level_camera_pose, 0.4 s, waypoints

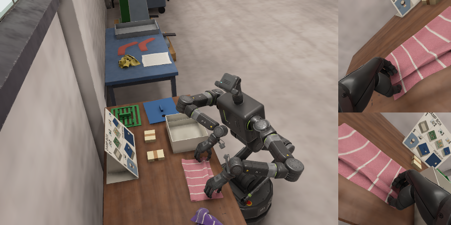R 115 1335 1353, -2 100 -1, -99 -2 -15, 36, tips 15 22 124, 21 72 125, 4 73 125, -13 73 122, -28 75 109. L 147 1335 1099, -3 100 -1, 99 3 15, 36, tips 15 -21 124, 21 -72 126, 4 -73 125, -13 -73 121, -28 -75 109. Base. Camera 1356, -4 58 81, 100 7 0
R529834588498600499401498485036t500500500i500500500m500500500r500500500l500500500 L537834525497600499599503515036t500500500i500500500m500500500r500500500l500500500 B500500500

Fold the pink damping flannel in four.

Rt499500500 L537834525497600500599503516036
